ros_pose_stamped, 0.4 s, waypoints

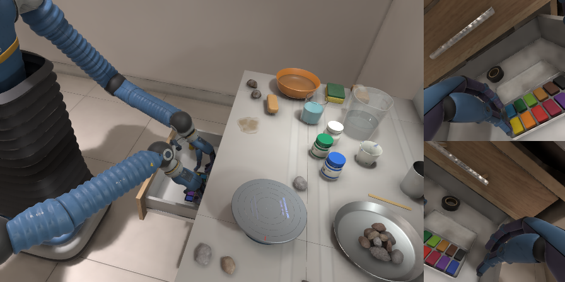R 768 -22 108, -2 15 -99, 99 -9 -4, 29, tips 15 20 144, 23 64 142, 6 64 142, -10 65 137. L 758 161 43, -1 -16 -99, -98 -18 4, 30, tips 15 -19 145, 23 -64 142, 6 -64 142, -10 -65 137. Camera 951 -688 1011, -13 72 -68, 97 24 6
right_pose: {position: {x: 0.7675, y: -0.0220, z: 0.1078}, orientation: {x: -0.738, y: -0.670, z: -0.044, w: 0.065}}
right_gripper: {position: 0.0293}
right_thumb: {thumb_x: 0.0151, thumb_y: 0.0197, thumb_z: 0.1444}
right_index: {index_x: 0.0234, index_y: 0.0635, index_z: 0.1420}
right_middle: {middle_x: 0.0059, middle_y: 0.0644, middle_z: 0.1425}
right_ring: {ring_x: -0.0104, ring_y: 0.0646, ring_z: 0.1374}
left_pose: {position: {x: 0.7579, y: 0.1613, z: 0.0433}, orientation: {x: 0.768, y: -0.636, z: 0.047, w: 0.063}}
left_gripper: {position: 0.0298}
left_thumb: {thumb_x: 0.0151, thumb_y: -0.0191, thumb_z: 0.1448}
left_index: {index_x: 0.0228, index_y: -0.0640, index_z: 0.1421}
left_middle: {middle_x: 0.0060, middle_y: -0.0639, middle_z: 0.1424}
left_ring: {ring_x: -0.0104, ring_y: -0.0646, ring_z: 0.1374}

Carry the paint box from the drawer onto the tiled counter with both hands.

right_pose: {position: {x: 0.7659, y: -0.0226, z: 0.1063}, orientation: {x: -0.738, y: -0.670, z: -0.044, w: 0.065}}
right_gripper: {position: 0.0287}
right_thumb: {thumb_x: 0.0150, thumb_y: 0.0185, thumb_z: 0.1441}
right_index: {index_x: 0.0234, index_y: 0.0637, index_z: 0.1420}
right_middle: {middle_x: 0.0059, middle_y: 0.0645, middle_z: 0.1426}
right_ring: {ring_x: -0.0104, ring_y: 0.0643, ring_z: 0.1375}
left_pose: {position: {x: 0.7557, y: 0.1604, z: 0.0283}, orientation: {x: 0.768, y: -0.636, z: 0.047, w: 0.063}}
left_gripper: {position: 0.0299}
left_thumb: {thumb_x: 0.0153, thumb_y: -0.0191, thumb_z: 0.1451}
left_index: {index_x: 0.0235, index_y: -0.0637, index_z: 0.1423}
left_middle: {middle_x: 0.0060, middle_y: -0.0640, middle_z: 0.1424}
left_ring: {ring_x: -0.0104, ring_y: -0.0643, ring_z: 0.1375}
